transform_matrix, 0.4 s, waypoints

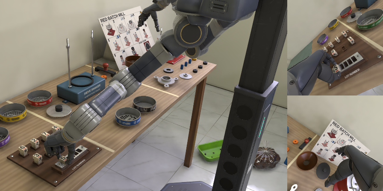R 553 -248 251, 0 0 -100, 100 0 0, 96, tips 15 -12 123, 21 106 124, 4 106 125, -13 107 122, -28 104 102. L 284 585 44, 0 0 -100, -100 -7 0, 14, tips 15 -26 124, 15 -66 125, 7 -45 63, -10 -42 56, -22 -42 51. Base. Camera -370 1111 742, 49 -73 -48, -81 -59 7
right matrix: 0.000 1.000 -0.002 0.553 1.000 0.000 0.001 -0.248 0.001 -0.002 -1.000 0.251; gripper: 0.096; thumb: 0.015 -0.012 0.123; index: 0.021 0.106 0.124; middle: 0.004 0.106 0.125; ring: -0.013 0.107 0.122; little: -0.028 0.104 0.102
left matrix: 0.070 -0.998 0.002 0.284 -0.998 -0.070 0.001 0.585 -0.001 -0.002 -1.000 0.044; gripper: 0.014; thumb: 0.015 -0.026 0.124; index: 0.015 -0.066 0.125; middle: 0.007 -0.045 0.063; ring: -0.010 -0.042 0.056; little: -0.022 -0.042 0.051
base: 0.000 0.000 0.000

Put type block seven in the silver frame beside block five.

right matrix: 0.000 1.000 -0.001 0.553 1.000 0.000 0.001 -0.248 0.001 -0.001 -1.000 0.251
left matrix: 0.070 -0.998 0.001 0.286 -0.998 -0.070 0.001 0.584 -0.001 -0.001 -1.000 0.057; gripper: 0.034; thumb: 0.015 -0.013 0.124; index: 0.015 -0.081 0.125; middle: 0.007 -0.043 0.070; ring: -0.010 -0.040 0.061; little: -0.021 -0.041 0.055
